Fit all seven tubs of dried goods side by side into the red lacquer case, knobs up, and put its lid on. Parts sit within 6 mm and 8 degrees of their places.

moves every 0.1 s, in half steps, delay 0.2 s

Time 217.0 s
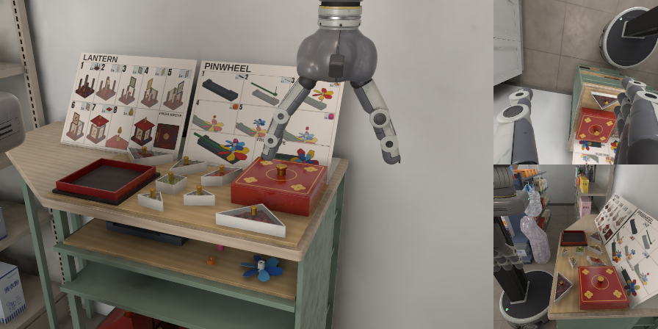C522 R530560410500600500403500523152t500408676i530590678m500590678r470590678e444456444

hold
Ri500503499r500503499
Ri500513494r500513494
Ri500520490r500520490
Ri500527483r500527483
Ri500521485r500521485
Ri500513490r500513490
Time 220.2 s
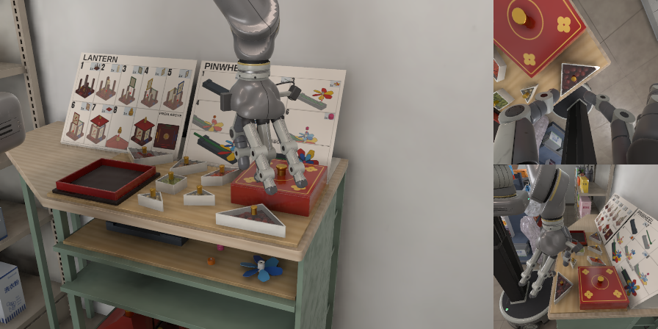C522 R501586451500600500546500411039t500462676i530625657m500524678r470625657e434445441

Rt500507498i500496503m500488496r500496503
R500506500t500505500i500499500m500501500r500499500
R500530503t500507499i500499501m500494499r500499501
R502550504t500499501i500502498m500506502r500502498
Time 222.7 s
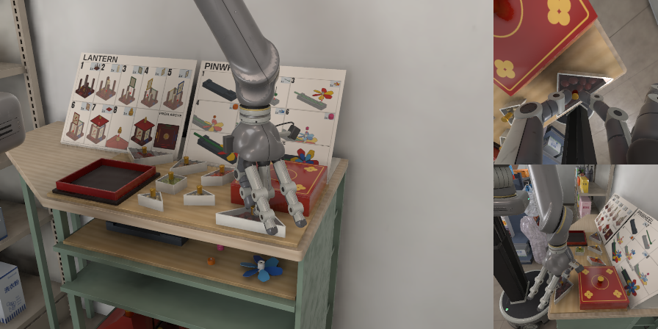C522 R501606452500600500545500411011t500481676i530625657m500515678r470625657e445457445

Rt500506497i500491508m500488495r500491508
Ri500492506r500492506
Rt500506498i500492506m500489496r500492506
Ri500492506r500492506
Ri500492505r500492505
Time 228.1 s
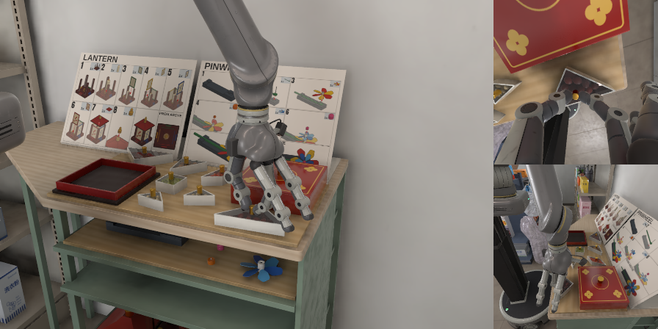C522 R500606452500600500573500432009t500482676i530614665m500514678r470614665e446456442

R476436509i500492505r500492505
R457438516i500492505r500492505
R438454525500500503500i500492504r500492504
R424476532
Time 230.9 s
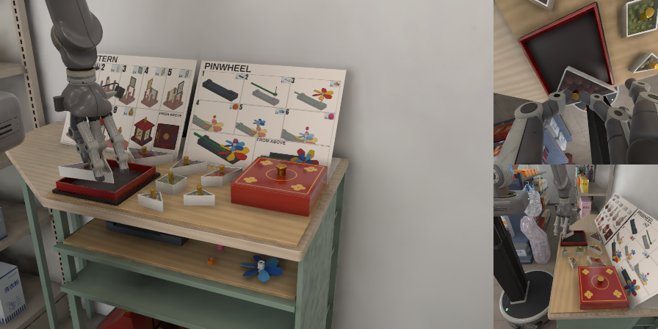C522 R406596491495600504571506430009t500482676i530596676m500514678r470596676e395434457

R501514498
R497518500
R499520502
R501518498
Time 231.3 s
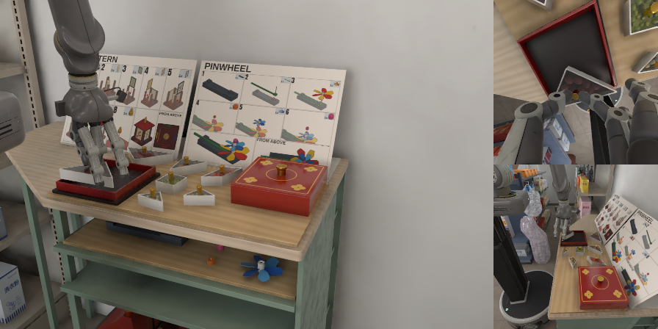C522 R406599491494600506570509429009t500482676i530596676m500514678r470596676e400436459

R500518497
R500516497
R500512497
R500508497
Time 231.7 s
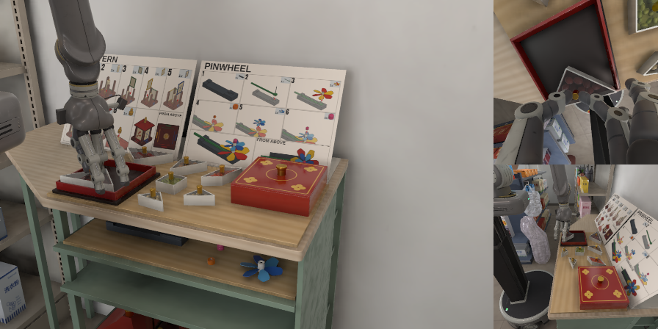C522 R406604490494600506570509429009t500482676i530596676m500514678r470596676e403439462

hold
hold
R500500500
hold
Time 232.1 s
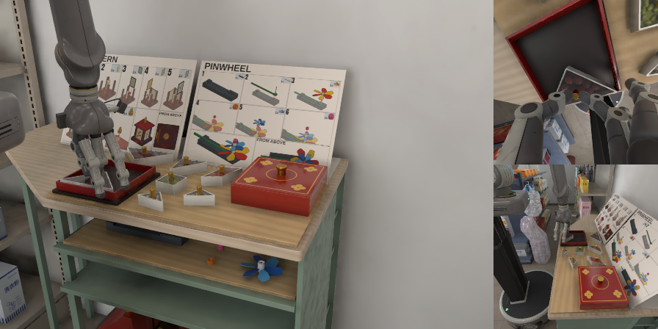C522 R406605490494600506570509429009t500482676i530596676m500514678r470596676e404440463

hold
R500500500t500506498m500493498
R500502500t500502499m500498499
Rt500499500m500501500
Rt500498500m500502500
Rt500497500m500503500
Rt500496500m500505500
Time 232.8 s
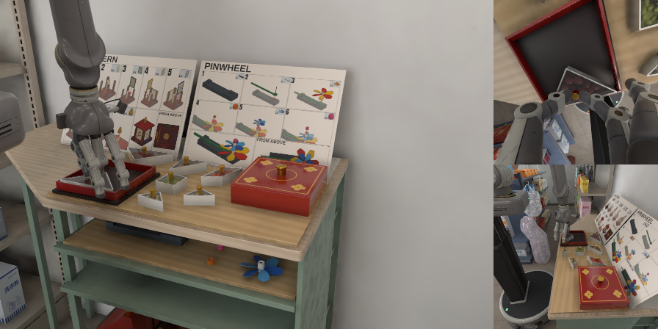C522 R406605490494600506570509429012t500480676i530596676m500516677r470596676e404440463

Rt500494500i500514493m500508501r500514493
Rt500496500i500520489m500509501r500520489
Ri500519488m500509501r500519488
R500496500i500513490m500508501r500513490
R500484500i500510492r500510492
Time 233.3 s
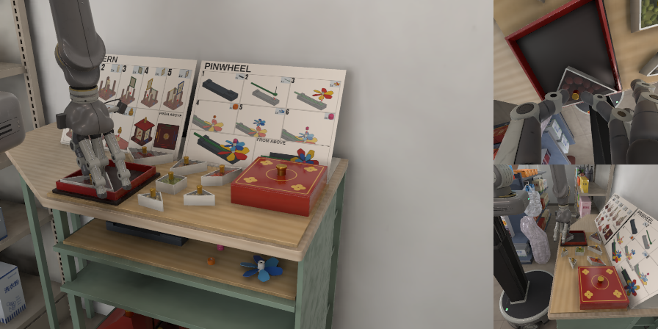C522 R406605490494600506570509429022t500475676i530608670m500520677r470608670e404440463

R500470500i500507494m500501501r500507494
R502458501m500497500
R504456511i500502498r500502498
R512472529498498499500m500497500
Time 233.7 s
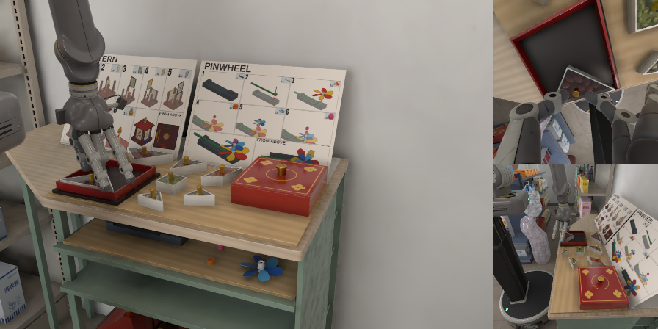C522 R406601490494600506570509429029t500475676i530623659m500527678r470623659e401437460

R519490551498494499500
R529500576497490497500
R536500593495488496500
R538500600497488495500e500534548
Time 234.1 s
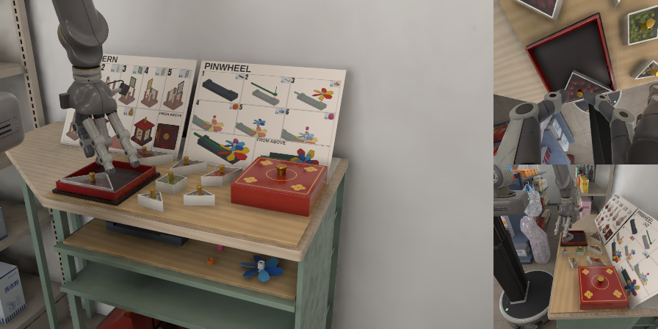C522 R410595499494600506572508431026t500475676i530624657m500524678r470624657e395436461

R539500604498488496500e506538548
R542500604498488496500e503542551
R539500601498488496500
R533500590498490496500
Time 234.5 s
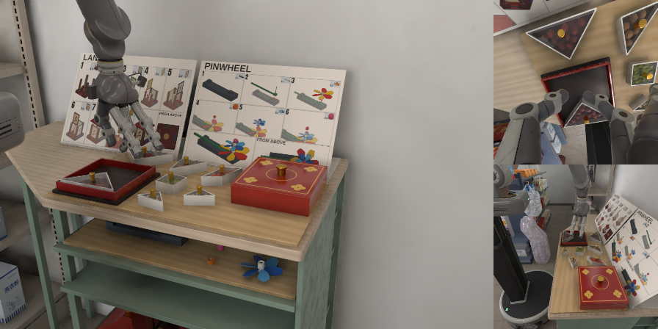C522 R417595518497600503578504437025t500475676i530624657m500523678r470624657e395442469

R529502570498492496500
R520508547500494497500
R510514528501496498500
R504510511
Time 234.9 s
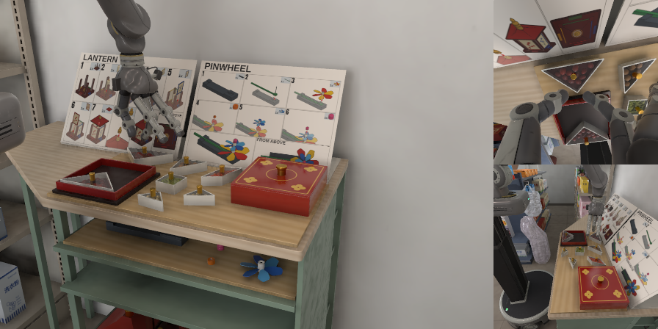C522 R425596539500600500583500444025t500475676i530624657m500523678r470624657e396453481

R500502503
hold
hold
R500518500
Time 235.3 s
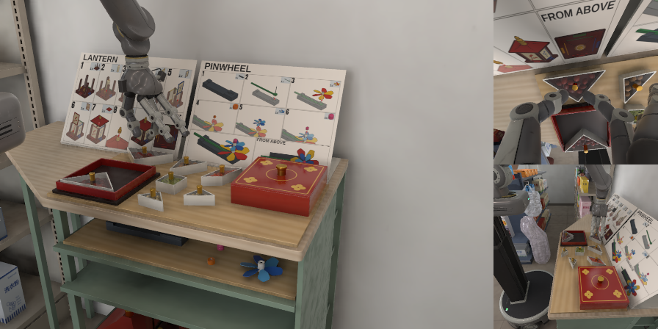C522 R426597541500600500584500445025t500475676i530624657m500523678r470624657e397455482

R500536500
R500538500
R499530502t500504500m500496500
R498520499t500505500m500495500
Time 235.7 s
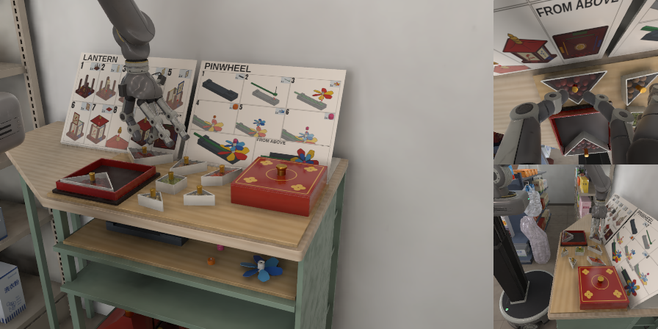C522 R426602541500600500584500445025t500475676i530624657m500523678r470624657e398458485

R500514500t500505500m500495500
Rt500505500m500495500
R500502500t500505500m500495500
Rt500505500m500495500
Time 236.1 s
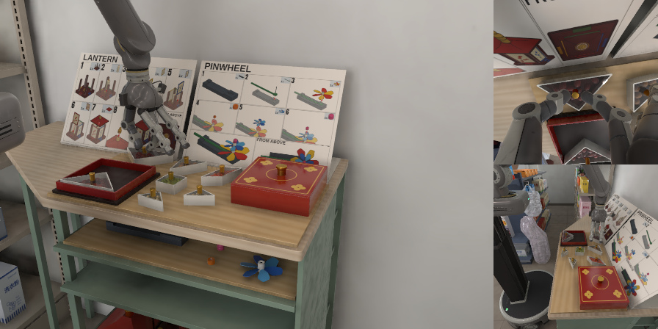C522 R426606542500600500584500445017t500479676i530624657m500519678r470624657e398460486

Rt500501500m500499500
R501500498t500503499i500499501m500494498r500499501
Rt500505497i500493506m500490495r500493506
Rt500507497m500488495
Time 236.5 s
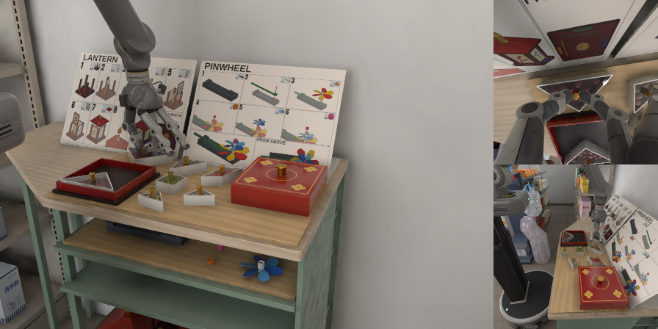C522 R426607542500600500584500445011t500482676i530624657m500516679r470624657e398460486

Ri500492506r500492506
R500498500t500508497i500492506r500492506
R500488500i500492506r500492506
R498474499500498500500i500492505r500492505
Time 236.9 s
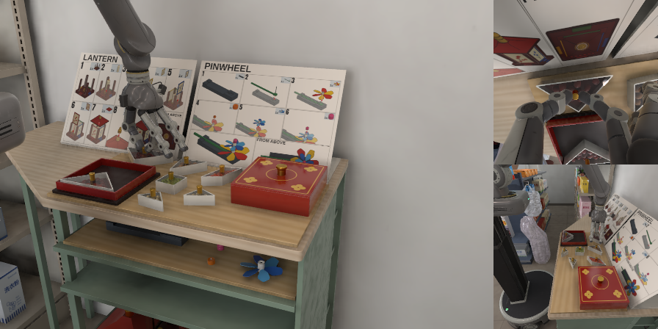C522 R426607541500600500584500445009t500482676i530615664m500514678r470615664e398460486

R495456493500492500500i500492505r500492505
R488442487499482502500i500492505r500492505
R479450476499464502500i500492505r500492505
R469468462497448500500i500492504r500492504
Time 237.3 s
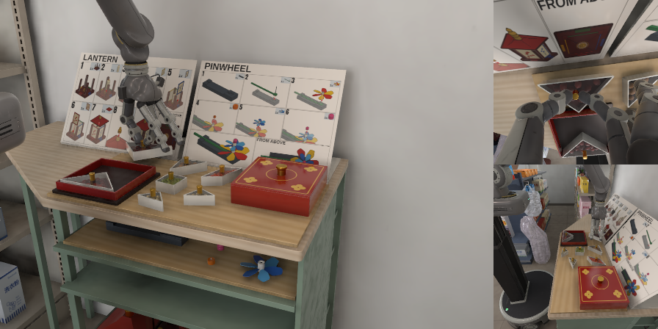C522 R425598540500600500587500451009t500482676i530605671m500514678r470605671e397454481

R461486450497434503500
R454496444497422503500i500496502r500496502
R451498438497416503500i500497501r500497501e515472465
R448498438497416503500e516474464
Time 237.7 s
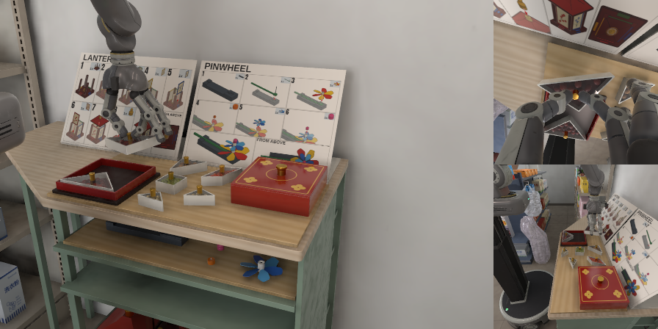C522 R417594530499600499600501499009t500482676i530597675m500514678r470597675e397446473

R449500440499416504500e512478468
R451500441498418506500
R458500447499430504500
R467502458499444504500
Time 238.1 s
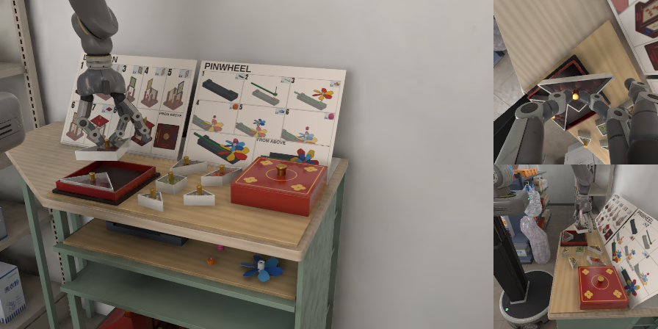C522 R405594516498600497580504561009t500482676i530595676m500514678r470595676e400441466

R477508472497460503500
R485514484499476502500
R494512492499490502500
hold
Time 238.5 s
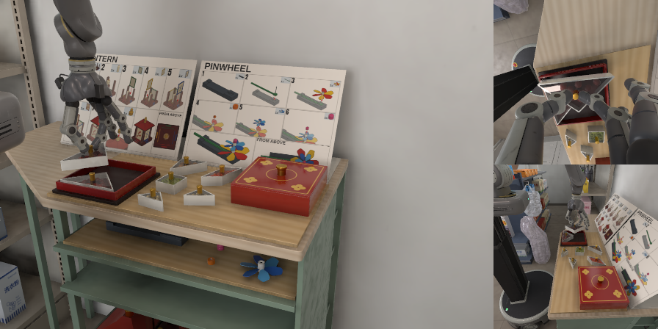C522 R400595509497600496555505583009t500482676i530595676m500514678r470595676e400440464

R500498500
hold
hold
hold
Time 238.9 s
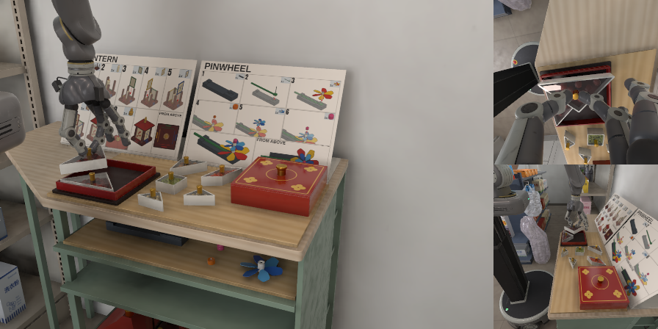C522 R399596509497600496555505584009t500482676i530595676m500514678r470595676e401440464

R500502500499498502500
R500506500499496502500
R501510498
R500512497
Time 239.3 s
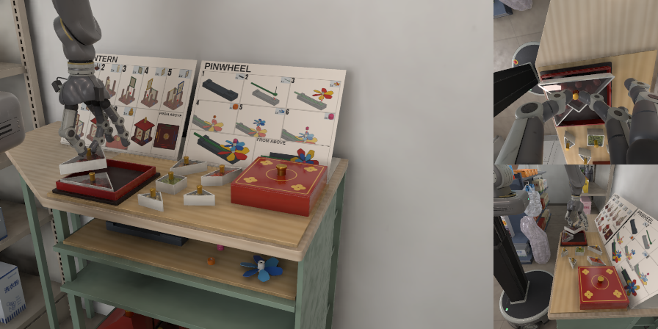C522 R399597509496600495553506584009t500482676i530595676m500514678r470595676e401441465

R498516499
R500520500
R500520500
R498518499
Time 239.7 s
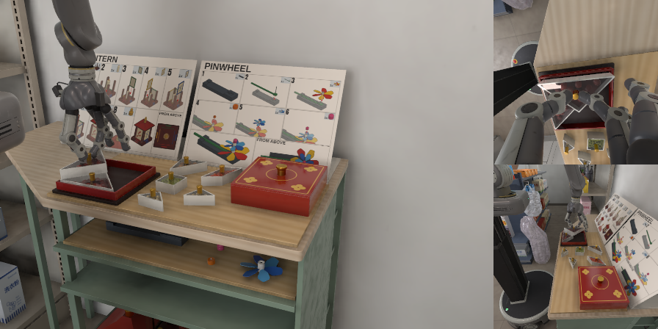C522 R399600509496600495553506584009t500482676i530595676m500514678r470595676e402443468

R497514497
R497512497
R498508499
R498504499
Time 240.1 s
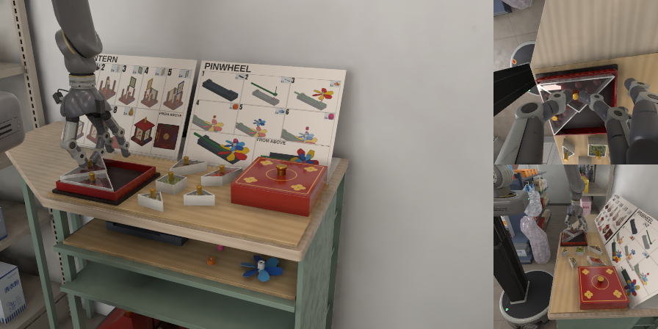C522 R399604508496600495553506584009t500482676i530595676m500514678r470595676e402445470

hold
hold
hold
R500502500t500504499m500495498
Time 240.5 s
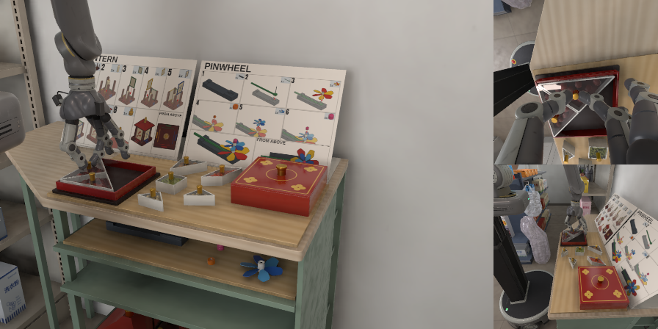C522 R398605508496600495553506584009t500482676i530595676m500514678r470595676e402445471

Rt500501500m500499500
Rt500498500m500501500
Rt500497500m500503500
Rt500496500m500504500
Rt500494500i500509496m500507500r500509496
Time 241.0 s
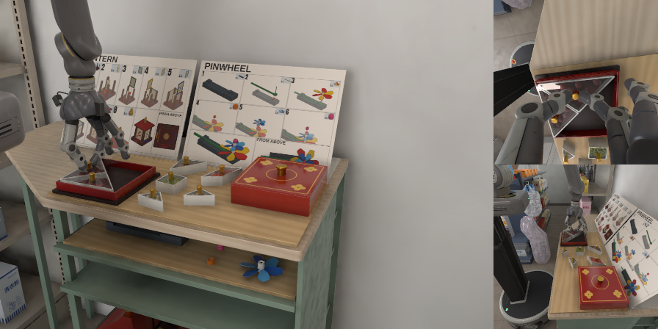C522 R398605508496600495553506584011t500481676i530595676m500516678r470595676e402446471

Ri500519490r500519490
Ri500520488r500520488
R500498500i500516489m500503500r500516489
R500488500i500512491r500512491
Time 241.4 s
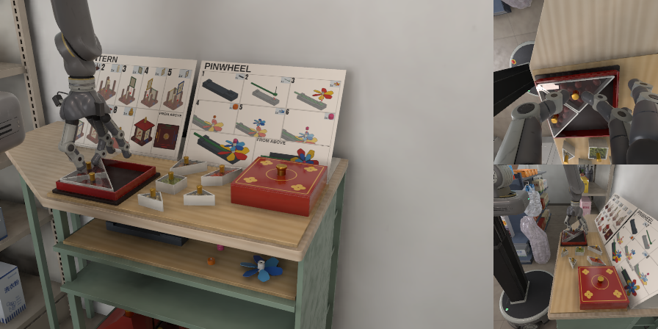C522 R398605508496600495553506584022t500476676i530604672m500521678r470604672e402446471

R500476500i500508493m500501500r500508493
R504464501500496500500i500505496r500505496
R510460501500492500500m500499500
R524472505502482501500
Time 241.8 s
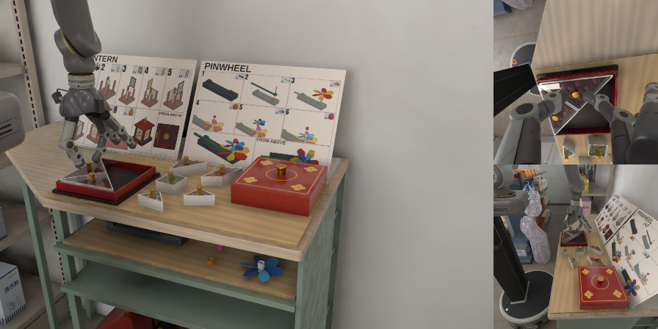C522 R399601508496600495553506585026t500475676i530622659m500524678r470622659e402442467

R543488511502468501500
R566496518502452501500
R582500522504438501500
R593500521504430501500
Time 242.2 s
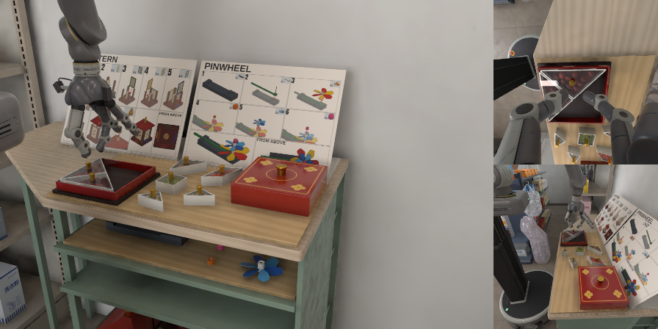C522 R404596509497600496540505592026t500475676i530625657m500523678r470625657e405441464

R599500523504426501500
R599500523503426500500
R599500523504426498500e571532477
R598500525504426498500
